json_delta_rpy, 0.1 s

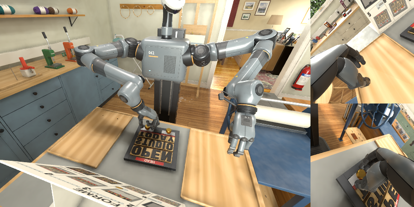R 442 14 48, 7 -11 -99, -44 89 -13, 35, tips 16 21 124, 26 72 125, 6 72 124, -13 41 66. L 513 388 114, 0 0 -100, -100 1 0, 39, tips 16 -18 124, 26 -74 125, 6 -75 125, -13 -40 66. Base. Camera 945 201 538, -80 -23 -55, -29 96 2

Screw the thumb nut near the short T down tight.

{"right": {"position": {"x": 0.1, "y": -0.3, "z": 0.4}, "rotation": {"roll": 0.1, "pitch": 0.0, "yaw": 12.8}}}
